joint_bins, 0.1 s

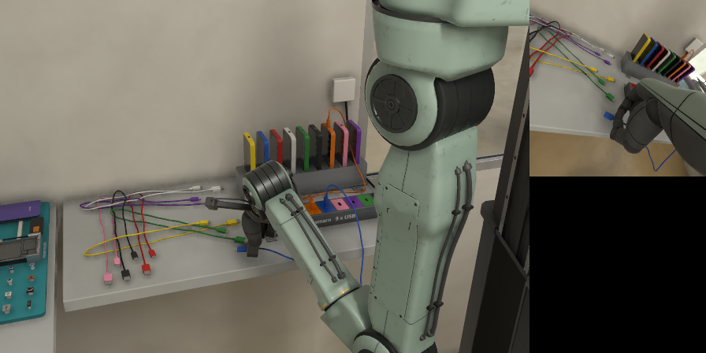R joints 54 -5 128 -21 -90 38, 289 -378 878, 9 -2 -100, -11 -99 1, 0, tips 23 49 129, 25 63 131, 8 55 75, -13 52 67. Torso joints 645. Camera 285 672 1612, -2 -88 -47, -100 2 -1

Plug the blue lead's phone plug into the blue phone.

125 138 128 118 116 117 0 128 129 127 128 127 127 128 128 128 128 128 128 128
